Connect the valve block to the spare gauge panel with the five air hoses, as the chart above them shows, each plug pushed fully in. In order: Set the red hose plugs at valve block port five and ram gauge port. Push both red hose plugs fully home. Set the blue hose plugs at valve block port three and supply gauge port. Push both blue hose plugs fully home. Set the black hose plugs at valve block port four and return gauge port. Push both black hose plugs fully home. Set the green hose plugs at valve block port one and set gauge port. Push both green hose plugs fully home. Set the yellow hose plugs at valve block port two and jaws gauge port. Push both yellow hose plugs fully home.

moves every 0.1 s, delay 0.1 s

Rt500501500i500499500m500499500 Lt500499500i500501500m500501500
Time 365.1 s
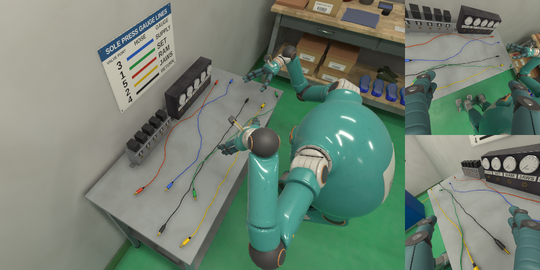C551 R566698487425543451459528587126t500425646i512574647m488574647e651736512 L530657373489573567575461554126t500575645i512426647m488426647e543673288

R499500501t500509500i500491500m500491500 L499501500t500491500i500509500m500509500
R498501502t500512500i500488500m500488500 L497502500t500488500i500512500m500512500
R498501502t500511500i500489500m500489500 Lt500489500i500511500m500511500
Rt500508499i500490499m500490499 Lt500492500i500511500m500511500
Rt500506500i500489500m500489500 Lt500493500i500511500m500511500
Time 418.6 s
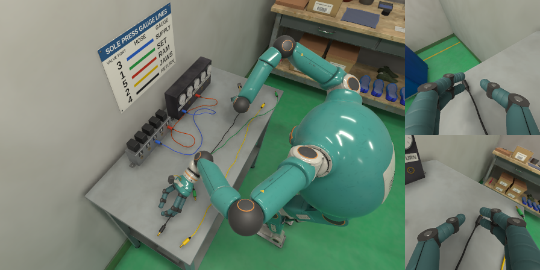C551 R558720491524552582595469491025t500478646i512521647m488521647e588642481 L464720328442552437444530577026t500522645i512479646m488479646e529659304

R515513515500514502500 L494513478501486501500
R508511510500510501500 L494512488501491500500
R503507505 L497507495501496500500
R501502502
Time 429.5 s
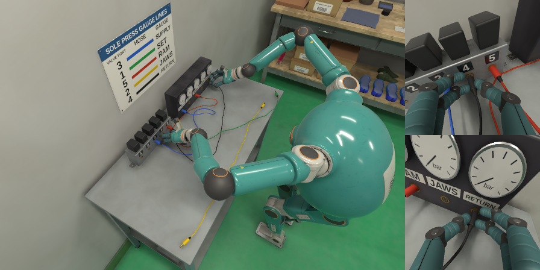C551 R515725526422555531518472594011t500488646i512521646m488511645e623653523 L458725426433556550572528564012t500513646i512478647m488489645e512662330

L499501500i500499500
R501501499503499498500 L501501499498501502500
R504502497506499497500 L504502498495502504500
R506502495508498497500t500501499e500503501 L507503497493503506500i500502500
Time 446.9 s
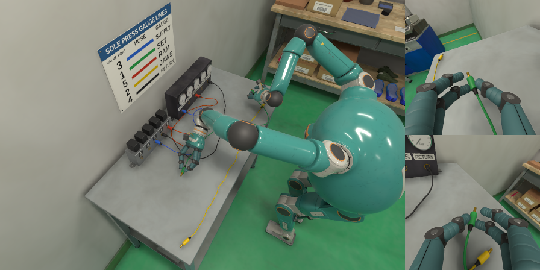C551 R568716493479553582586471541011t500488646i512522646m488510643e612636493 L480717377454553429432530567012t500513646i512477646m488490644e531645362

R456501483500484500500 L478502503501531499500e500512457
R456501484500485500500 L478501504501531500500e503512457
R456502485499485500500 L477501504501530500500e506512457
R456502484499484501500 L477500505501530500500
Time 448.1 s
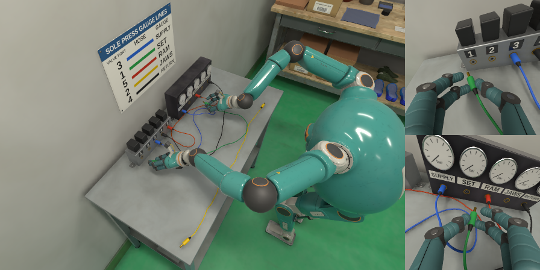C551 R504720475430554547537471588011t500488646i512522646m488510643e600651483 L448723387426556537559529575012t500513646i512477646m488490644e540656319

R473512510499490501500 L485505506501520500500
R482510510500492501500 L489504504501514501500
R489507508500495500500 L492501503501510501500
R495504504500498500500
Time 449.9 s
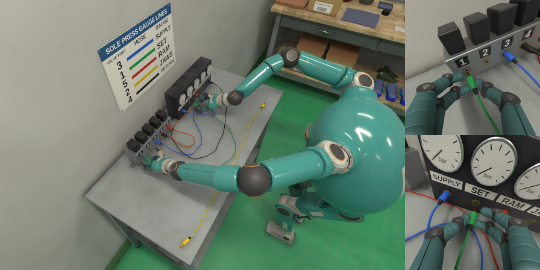C551 R495725478424554537525471592011t500488646i512522646m488510643e599658485 L444725390437555555576528559012t500513646i512477646m488490644e536651328

R495500502 L497501501
R496500501 L497501501
R497500501 L498500501
R498500501 L498500501
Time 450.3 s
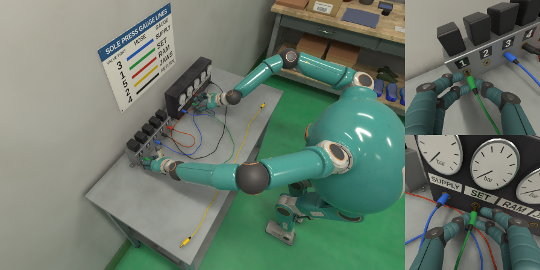C551 R493724479424554537525471593011t500488646i512522646m488510643e598659484 L442725390438555555577528558012t500513646i512477646m488490644e535651330

R498500502 L498500501
R497500502 L497500501
R496500502500500501500 L496500502
R496500502 L496500502
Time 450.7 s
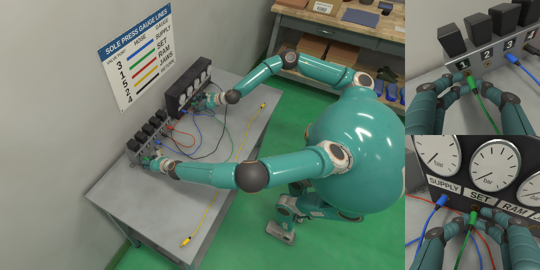C551 R492724480424554537525471593011t500488646i512522646m488510643e598660484 L441725391438555555577528558012t500513646i512477646m488490644e535652331

R496499502 L496500502
R495499503 L496500503
R494501504 L494500504
R494501504 L493500504
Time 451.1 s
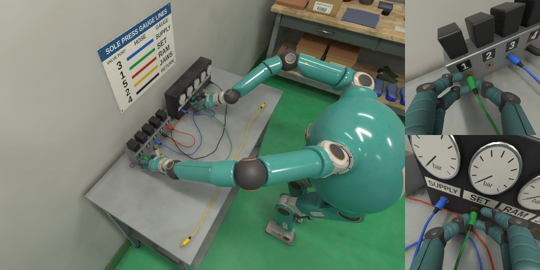C551 R490724480424553537525471593011t500488646i512522646m488509643e598661483 L440725391438555555577528558012t500513646i512477646m488491644e534652334

hold
Li500500501
R497501502i500501501
Ri500502501 Li500499502
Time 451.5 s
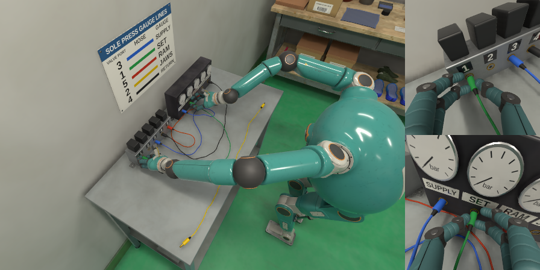C551 R489724481424553537525472593011t500488646i512522646m488509643e597662483 L439725392438556555577528558012t500513646i512477646m488491644e533652335

Ri500503502
Rt500511495i500502501m500485493 Lt500490496m500516492
R498501502t500504498i500501500m500495498 L498500502t500497499i500499500m500506498
R499501501t500499500m500501500 L499500502t500501500m500499500
Rt500499500i500502500 Lt500502500i500497500m500498500
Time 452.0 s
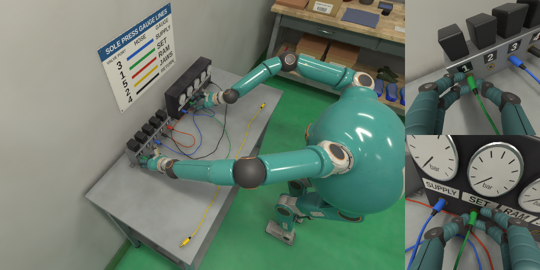C551 R489724481424553537525472593012t500487646i512522646m488510643e597662483 L439725392438555555576528558012t500514646i512479647m488490644e533652335

Rm500501500 L499501501i500497500
R501501500503498498500 L501502500497500502500
R504502498506496496500 L504502499495500504500i500497500
R506503496508495495500 L507503499493499506500
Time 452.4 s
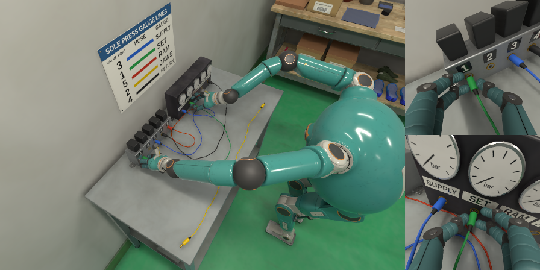C551 R490725481424553537522468592014t500486646i512523646m488512643e597661483 L440725392437556554576531557016t500515646i512477646m488488644e534652334

R508503495509495495500i500498500 L509504498492499507500i500501500
R507502495508495495500i500496500 L509504497493499506500i500504500
R505502496507496496500i500494500m500498500 L507501498494500505500i500506500
R503501498504498498500t500496499i500494500m500501501 Lt500504499i500507500m500499500
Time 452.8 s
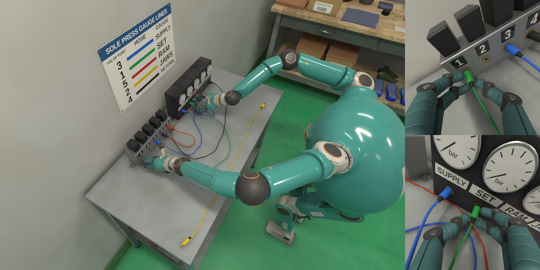C551 R493726479425554538513456589013t500486646i512521646m488511643e598659482 L443727391430555547571544554015t500515646i512478646m488488644e536658325

Rm500503502 L500500500499500501500t500503499m500497501
Ri500498500m500504502
Rt500499500m500504502 Li500501500m500497502
hold
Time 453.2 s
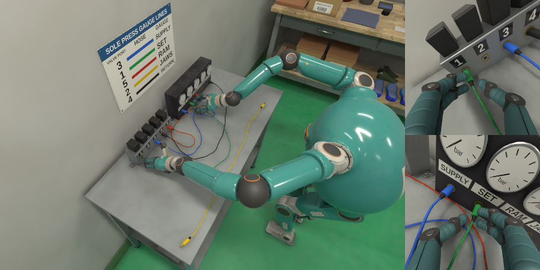C551 R493726479425554538511454588016t500482645i512517646m488514645e598658482 L443727390430554546571547553017t500518645i512484646m488485646e536659323

Rm500502501 Lm500498501
Lt500489499i500502500m500509499
Lm500510499
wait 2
Lt500495499m500506498
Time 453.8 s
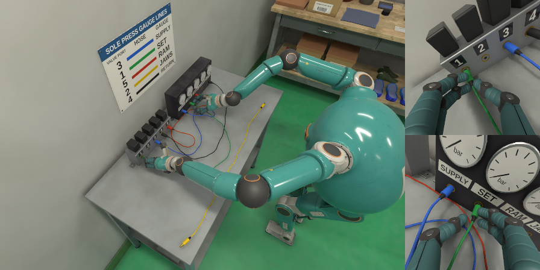C551 R493726479425554538511454588017t500482645i512517646m488516646e598658482 L443726390430554546571547553004t500509645i512485646m488491646e536659323

Lt500494498m500508497
Lt500492498m500511496
Lt500492497m500512495
Lt500491497m500513495
Lt500491496m500514494
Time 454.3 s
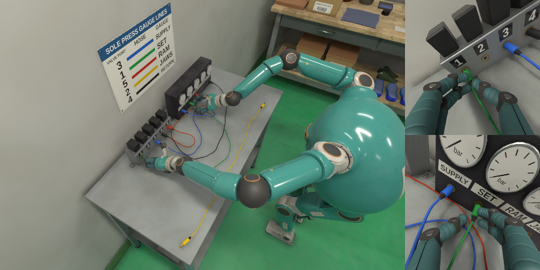C551 R493726479425554538511454588017t500482645i512517646m488516646e598658482 L443726390430554546571547553002t500508645i512486646m488492646e536659323

hold
hold
Rt500510499i500498500m500490499
hold
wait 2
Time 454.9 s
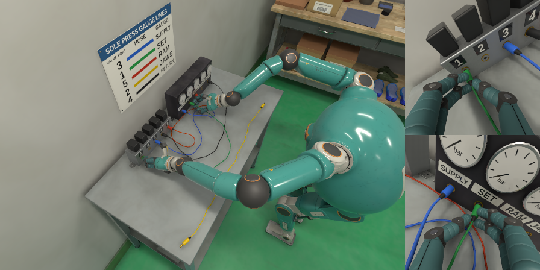C551 R493726479425554538511454588005t500490645i512515646m488509646e598658482 L443726390430554546571547553001t500508645i512486646m488493646e536659323

Rt500504500m500495499
Rt500506499m500493498
Rt500507499m500491497
Rt500508498m500489496
Rt500508497m500488495
Rt500508495m500487493
hold
L500500500
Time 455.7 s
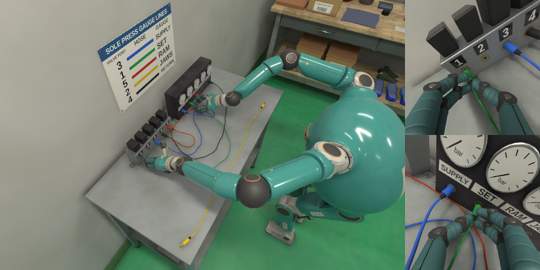C551 R493726478425554538511454588001t500493645i512515646m488507646e598658482 L443726390430554546571547553001t500508645i512486646m488493646e536659323

hold
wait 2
R499501500
hold
hold
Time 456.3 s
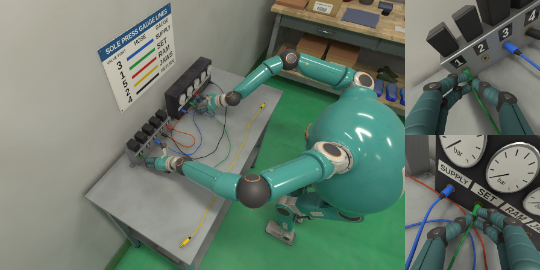C551 R493726479425554538511454588001t500492645i512515646m488507646e598659482 L443726390430554546571547553001t500508645i512486646m488493646e536659323

hold
R496500503 L495500502
R492499506 L491499505
R489498508t500501500m500499500 L488498507t500500499m500501499
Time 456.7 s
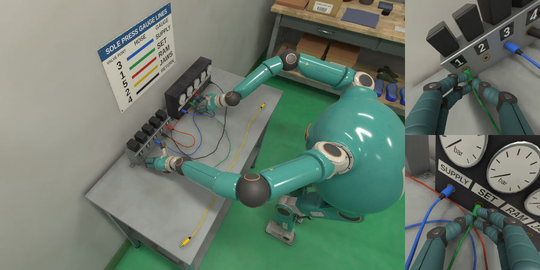C551 R493726479425555538511454588001t500492645i512515646m488506645e597659481 L443727390430555545571547553001t500508645i512486646m488494646e536659324

R487498510m500500501 L486498508t500499498e494502511
R486499511t500504499m500502503 L486498509t500496497m500498500
R487502509t500508497m500503504 L487500508t500492495m500496501
R488500508t500512495 L488499508501500500500t500487494m500492504
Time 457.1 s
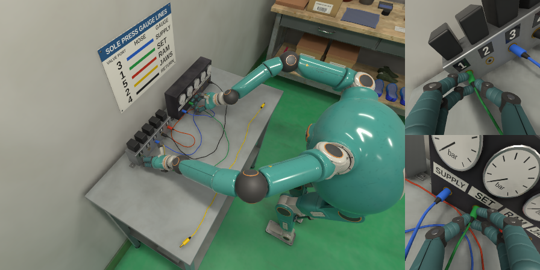C551 R491725480426555538511454588003t500488646i512515646m488503643e597661481 L440726391430555545571547553004t500512645i512486646m488497643e535659327

R487500508t500516493m500506505 Lt500483494m500491506
L489498508
hold
hold
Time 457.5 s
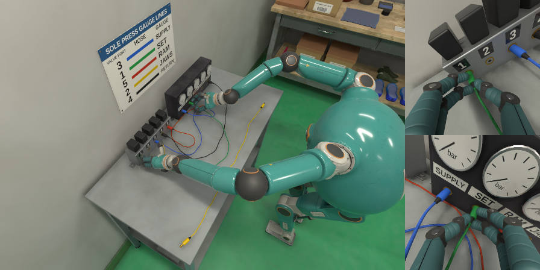C551 R491725480426556538511454588002t500489646i512515646m488503643e597661481 L440726391430556545571546554003t500511646i512486646m488496643e534658329

hold
R493501503 L495500505
R499501498 L502501503
R503501496e501493498 L506501501
R506501495 L508500499
